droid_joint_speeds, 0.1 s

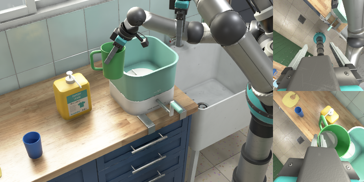R joints 77 10 -46 65 39 -95 37, 621 -69 1286, 50 2 -87, -3 -100 -4, 8. L joints 144 14 -108 80 141 -98 61, 340 0 1473, 0 0 -100, 0 -100 0, 80. Torso joints 470. Camera 232 1113 2135, 18 -76 -63, -98 -22 -1

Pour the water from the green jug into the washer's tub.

[-0.11, 0.17, 0.15, 0.28, 0.07, -0.09, 0.17, 1.00, 0.00, -0.02, 0.00, -0.01, 0.01, 0.00, 0.01, 0.00, 0.000]
